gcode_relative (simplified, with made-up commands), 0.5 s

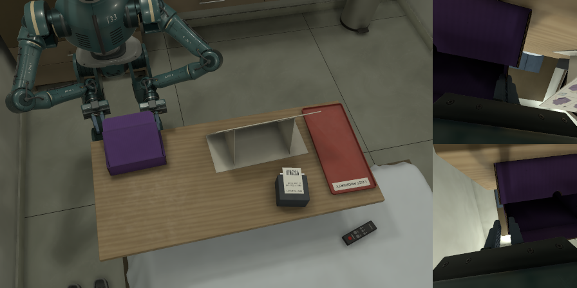R 400 -70 913, 98 12 -14, -13 99 -10, 18. L 444 154 909, 98 1 -18, 0 100 3, 2. Base. Camera 1333 138 2283, -48 15 -86, 24 97 4

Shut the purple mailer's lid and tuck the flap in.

T1 G91 G1 X1.0 Y-23.4 Z40.2 A-19.2 B17.5 C26.6 S58.3
T2 G91 G1 X0.0 Y0.0 Z0.0 A0.0 B0.0 C0.0 S0.3
